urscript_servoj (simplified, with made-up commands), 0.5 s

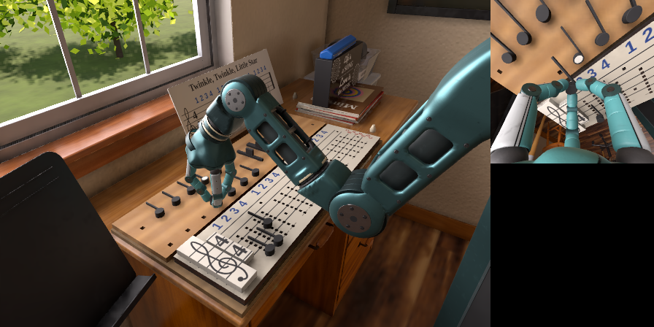R joints 41 19 111 11 -91 168, 424 -270 81, 1 0 -100, -91 42 -1, 14, tips 0 -16 151, 13 8 151, -13 8 151. Torso joints 635. Base. Camera 432 315 528, -11 -84 -53, -99 15 -3
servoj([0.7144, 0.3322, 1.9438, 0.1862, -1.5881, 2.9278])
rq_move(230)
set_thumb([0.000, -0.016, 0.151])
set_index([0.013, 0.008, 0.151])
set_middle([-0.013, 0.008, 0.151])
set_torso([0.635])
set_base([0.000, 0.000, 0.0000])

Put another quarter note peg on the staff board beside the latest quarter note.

servoj([0.9002, 0.1119, 2.2776, 0.3116, -1.7313, 2.8185])
rq_move(255)
set_thumb([0.000, -0.006, 0.146])
set_index([0.001, 0.001, 0.144])
set_middle([0.000, 0.000, 0.143])
set_base([0.000, 0.000, -0.0002])
